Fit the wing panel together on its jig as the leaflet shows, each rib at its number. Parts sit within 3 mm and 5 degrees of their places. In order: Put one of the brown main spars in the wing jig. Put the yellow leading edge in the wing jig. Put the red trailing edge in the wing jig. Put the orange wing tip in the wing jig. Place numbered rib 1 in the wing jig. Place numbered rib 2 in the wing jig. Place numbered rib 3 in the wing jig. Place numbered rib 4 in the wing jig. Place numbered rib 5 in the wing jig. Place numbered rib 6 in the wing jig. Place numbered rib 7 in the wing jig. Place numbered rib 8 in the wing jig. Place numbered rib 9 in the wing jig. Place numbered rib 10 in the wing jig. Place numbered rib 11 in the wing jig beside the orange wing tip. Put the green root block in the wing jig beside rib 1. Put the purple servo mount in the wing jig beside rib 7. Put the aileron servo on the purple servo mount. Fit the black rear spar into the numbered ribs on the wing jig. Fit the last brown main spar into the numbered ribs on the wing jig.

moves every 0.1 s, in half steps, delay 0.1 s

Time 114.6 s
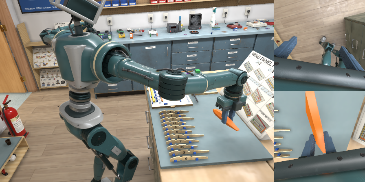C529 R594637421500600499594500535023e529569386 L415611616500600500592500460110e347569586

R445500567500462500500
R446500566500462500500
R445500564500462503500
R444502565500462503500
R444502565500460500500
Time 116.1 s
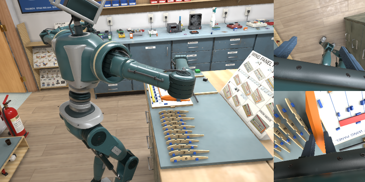C529 R551638472500600499515501599023e540575398 L415611616500600500592500460110e347569586

R460524546500472503500
R475528530500482500500
R488528514500492500500
R495520504
hold
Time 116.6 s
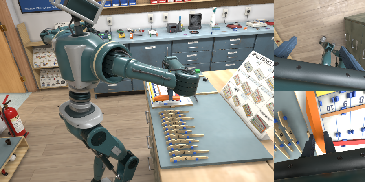C529 R542643482500600499495501600023e545579408 L415611616500600500592500460110e347569586

hold
hold
R502502499
R502506499
R500512500
R500514500
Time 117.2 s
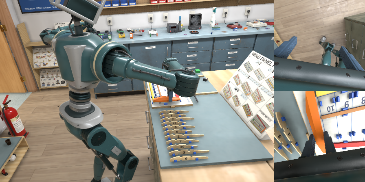C529 R543645482500600499495501600023e545580408 L415611616500600500592500460110e347569586

R500514500
R500512500
R500512500
R500512500500500500500
hold
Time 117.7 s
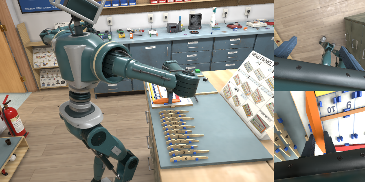C529 R542649482500600499495501600023e545581408 L415611616500600500592500460110e347569586

hold
R500502500500500500512
hold
hold
hold
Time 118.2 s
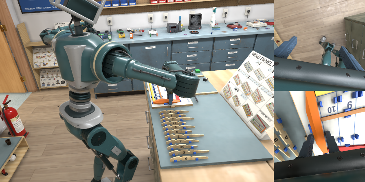C529 R542649482500600499495501600035e545581408 L415611616500600500592500460110e347569586

hold
hold
R500482500
R500464500
R500448500
R499444498
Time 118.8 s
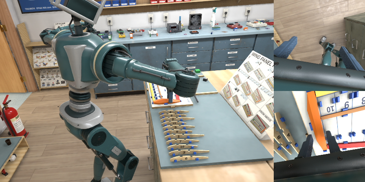C529 R542644482500600499495501600035e545580408 L415611616500600500592500460110e347569586

R499452498
R500466500
R500482500
R500494500
hold
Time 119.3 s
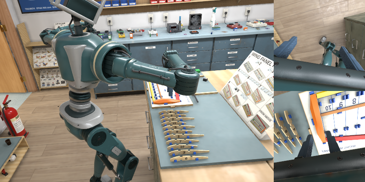C529 R542635482500600499495501600035e545577407 L415611616500600500592500460110e347569586

hold
B501502498
B503506491
B506511481
B509517470
B512523461
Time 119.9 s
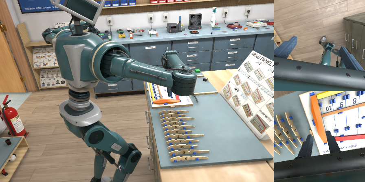C529 R541635481500600499498501600035e542577407 L419611619500600500590500457110e349569590

B515528453
B518531447
B520533443
B520535439
B521536438
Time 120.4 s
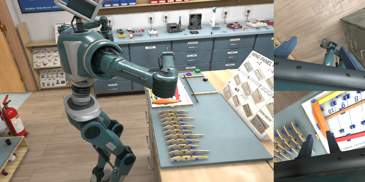C529 R537635478500600499517501599035e525577404 L442611636500600500581500441110e367569619

B520535439
B520534441
R502500499 B518531445
B516528452
B513524459
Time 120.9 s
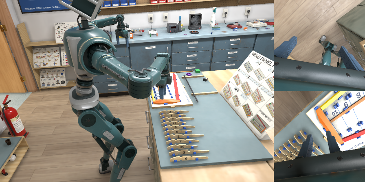C529 R531635475500600499537501593035e504577406 L472611650500600500566500425110e395569649

B510519468
B507513477
B504507487
hold
hold
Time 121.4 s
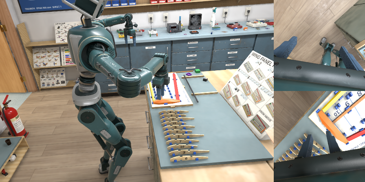C529 R529635474500600499546501589035e493577408 L485611654500600500559500419110e412569662

hold
hold
hold
R503500493500508500481
R502500486500518500500
R504500478500528500500
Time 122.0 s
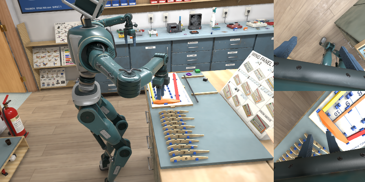C529 R529635474500600499547501588030e493577408 L485611654500600500559500419110e411569662

R507500473500534500500
R508500470500538500500
R507500468500538500500
R507498468500538500500
R508498467500540500500
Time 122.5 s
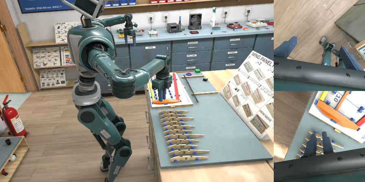C529 R530635467499600500571501570016e488576405 L485611654500600500559500419110e411569662

R509500469500540500500
R508502470500538500500
R507500468502540499500
R507500468502540499500
R507500468500540500500
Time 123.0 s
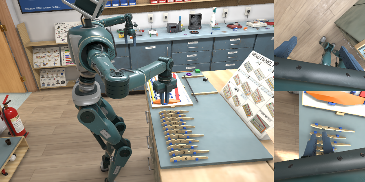C529 R532635458500600500592500540016e482574402 L485611654500600500559500419110e411569662

R508500470500538500500
R508498467499538498500
R508498467499538498500
R507500468500540500500
R507502468500540500500
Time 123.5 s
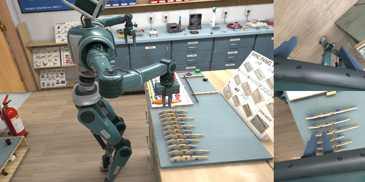C529 R534635450500600500600500506016e478572401 L485611654500600500559500419110e411569662

R508500470500540500500
R508500470500538500500
R507500468500538500500
R508500467500540500500
R509500469500540500500
